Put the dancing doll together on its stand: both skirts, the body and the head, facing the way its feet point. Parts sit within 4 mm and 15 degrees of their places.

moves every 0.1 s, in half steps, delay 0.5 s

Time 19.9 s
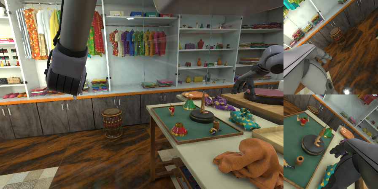C515 R632554437500600500480500598096t515488623i526605624m505606625r484606622l460602603e675472348 L407554453500600500520500402096t515512623i526395624m505394625r484394622l460398603e446515357

hold
R500494500e500494500 L500494500
R500480500e500480500 L500480500e500480500
R500464500e503460503 L500464500e500464500
R500452500e511424522 L500452500e498458500
R502446500e519392547 L500446500e498456500
R502450500e511416530 L500452502e498456500
R500458500e495470489 L500458500e500454500
R498472498e481528451 L500472498e502460500
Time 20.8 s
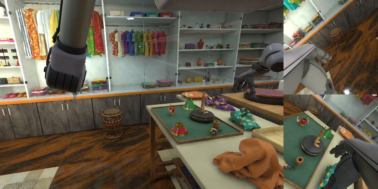C515 R632550437500600500480500598096t515488623i526605624m505606625r484606622l460602603e675467349 L407550453500600500520500402096t515512623i526395624m505394625r484394622l460398603e446511357

Re483530463 L500488500
hold
R502500502
hold
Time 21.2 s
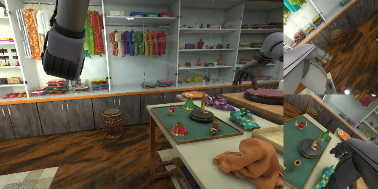C515 R632540437500600500480500598096t515488623i526605624m505606625r484606622l460602603e677452353 L407540453500600500520500402096t515512623i526395624m505394625r484394622l460398603e446501357

hold
B502499502
B510496510
B524490524
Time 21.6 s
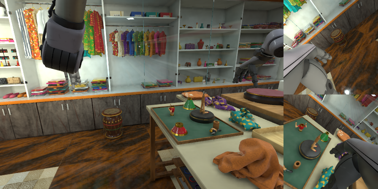C515 R632538437500600500480500598096t515488623i526605624m505606625r484606622l460602603e675456348 L407538453500600500520500402096t515512623i526395624m505394625r484394622l460398603e446499357

B539485540
B549481550
B553479555
B553479555
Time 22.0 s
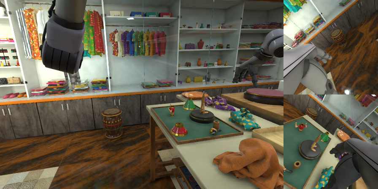C515 R631538438500600500479500598096t515488623i526605624m505606625r484606622l460602603e675455351 L406539453500600500521500402096t515512623i526395624m505394625r484394622l460398603e446499358

B547482548
B536486537
B522492522
hold
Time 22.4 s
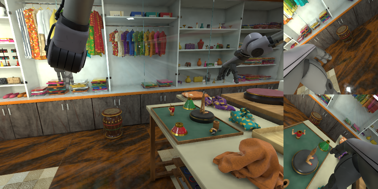C515 R619538470500600500466500594096t515488623i526605624m505606625r484606622l460602603e674455389 L393538454500600500534500406096t515512623i526395624m505394625r484394622l460398603e446499365

hold
hold
hold
hold
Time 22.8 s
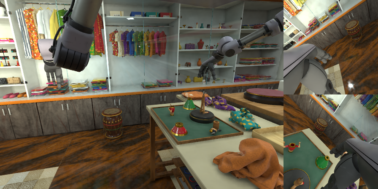C515 R605538495500600500456500590096t515488623i526605624m505606625r484606622l460602603e669455421 L383538454500600500544500410096t515512623i526395624m505394625r484394622l460398603e445499371

hold
hold
Rm500487500r500495501
Rm500461491r502472499l503485506
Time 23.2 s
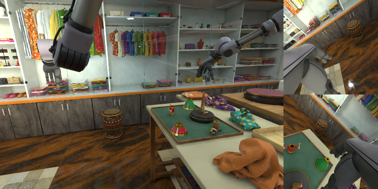C515 R605538495500600500456500590096t515488623i526605624m505606625r484606622l460602603e669455420 L383538454500600500544500410096t515512623i526395624m505394625r484394622l460398603e445499371

Rm500444468r505441477l510454501
Ri500499500m500456454r504443451l512439476
Rm500479462r502470453l508457452
Rm500495481r500494470l503484461
Rr500500490
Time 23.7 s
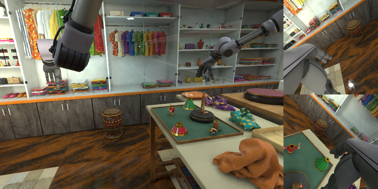C515 R605538495500600500456500590094t515488623i526605624m505588624r485595623l461598605e669455420 L383538454500600500544500410096t515512623i526395624m505394625r484394622l460398603e445499371

Rm500500498r500500495l500500495
R501502506t500503501i499493501l500501496
R500508516500502500500t500506501i499490501
R496516530500504500500t500509501i499488501
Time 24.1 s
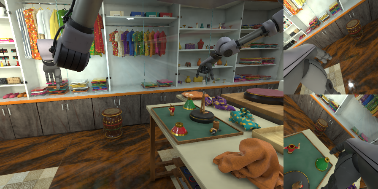C515 R605538495500600500456500590071t515488623i526604625m505544576r489540571l473537566e668455420 L383538454500600500544500410096t515512623i526395624m505394625r484394622l460398603e445499371

R489528543500506500500t500510500i499490500
R489540558500508500500t500510500i499490500
R485552569500510500500t500510500i499490500
R487560577502512498500t500510500i500495500
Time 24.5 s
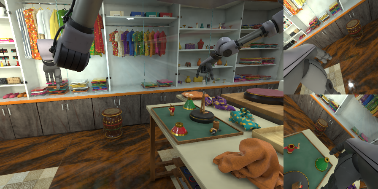C515 R605539497500600500456500590065t515491624i525597625m505544574r489540566l473538560e667460418 L383538454500600500544500410096t515512623i526395624m505394625r484394622l460398603e445499371

R487566579502512498500t500505500i500497500
R487568577502514498500t500504500
R488568574502514498500t500501500i500497500
R490570572502514498500t500508500i499490499m500500498r500500498l500500499
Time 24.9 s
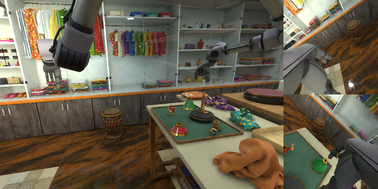C515 R603547508499600499461500592045t515504624i524584626m505544574r489540566l473538559e651486414 L383538454500600500544500410096t515512623i526395624m505394625r484394622l460398603e445499371

R493572569502514498500t500501500i500499500m500500499r500499500l500499500
R492572563502512498500t500501500i500503500m500500501
R495564548502510498500m500500501r500500501l500500501
R498556535502510498500
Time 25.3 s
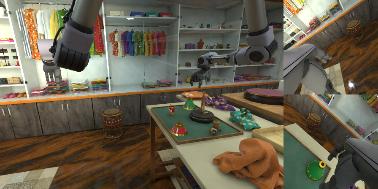C515 R599561524500600499470501595037t515510624i524581626m505544574r489540566l473538559e627501423 L383538454500600500544500410096t515512623i526395624m505394625r484394622l460398603e445499371

R502542520
R504528509
hold
hold
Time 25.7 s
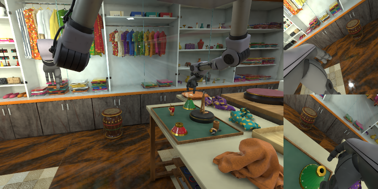C515 R597576537499600499477501597034t515513624i523580625m505544574r489540566l473537559e609503437 L383538454500600500544500410096t515512623i526395624m505394625r484394622l460398603e445499371

hold
hold
hold
hold
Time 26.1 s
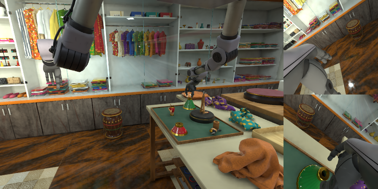C515 R597582540500600499480501598034t515513624i524580625m505544574r489540566l473538560e603502442 L383538454500600500544500410096t515512623i526395624m505394625r484394622l460398603e445499371

R502500500
hold
R502500500
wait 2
R498512500t500502500i500499500
R498526502502500502500t500505500i500496500
R498532502t500505500i500495500
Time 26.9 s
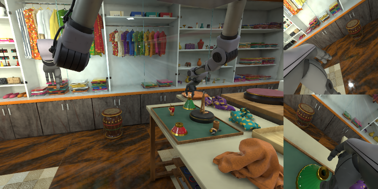C515 R597582540501600499480501598034t515513624i524580625m505544574r489540566l473538560e604502442 L383538454500600500544500410096t515512623i526395624m505394625r484394622l460398603e445499371

R500526502t500504500i500495500
R500516500t500504500i500495500
Ri500495500
Rt500504500i500495500
Rt500504500i500496500
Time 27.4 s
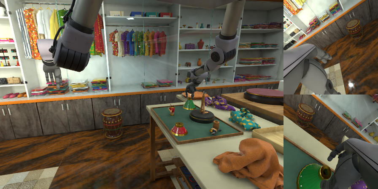C515 R597586540500600500480500598029t515517624i523577625m505544574r489540566l473538560e601501444 L383538454500600500544500410096t515512623i526395624m505394625r484394622l460398603e445499371

Rt500504500i500496500
Rt500504500i500495500
Rt499500500i500498500
R500498500t500504499i500496499r500500499l500500499
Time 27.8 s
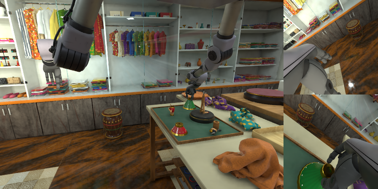C515 R597588540500600500480500598022t515520624i523571625m505544574r489540566l473538560e600500446 L383538454500600500544500410096t515512623i526395624m505394625r484394622l460398603e445499371

R500486498t501510498i500492498m500500497r500500497l500500497
R501470496t502514497i499489497
R503454487m500500497r500500497l500500497
R503438477t502513497i499487496m500500497r500500497l500500498
R504426462m500500497r500500497l500500498
